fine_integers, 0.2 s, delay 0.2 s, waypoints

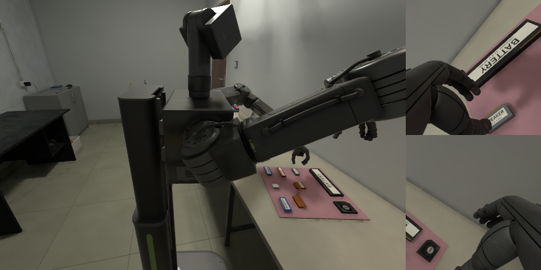R 568 24 318, 0 0 -100, 100 0 0, 81, tips 13 -10 103, 18 89 104, 3 90 105, -11 90 102, -24 88 86. L 560 245 73, 0 0 -100, -100 5 0, 35, tips 13 -16 104, 20 -63 106, 5 -63 105, -8 -34 56, -18 -33 50. Base. Camera 45 -531 572, 3 91 -41, 100 -3 1
56801,2433,31827,-22218,-22207,41,8060,1252,-1034,10329,1776,8898,10428,330,8962,10528,-1056,8989,10218,-2367,8784,8577,56002,24451,7287,-21602,22787,-27,3451,1283,-1600,10438,1967,-6285,10559,520,-6336,10529,-821,-3368,5572,-1819,-3268,5042,0,0,0

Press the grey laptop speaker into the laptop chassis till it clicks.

56825,2427,31860,-22222,-22206,15,8060,1252,-1034,10329,1776,8898,10428,330,8961,10529,-1056,8989,10218,-2367,8783,8577,55819,24681,2692,-21621,22809,82,3568,1289,-1585,10439,1973,-6304,10562,519,-6364,10536,-826,-3392,5626,-1710,-3270,5002,1,0,0
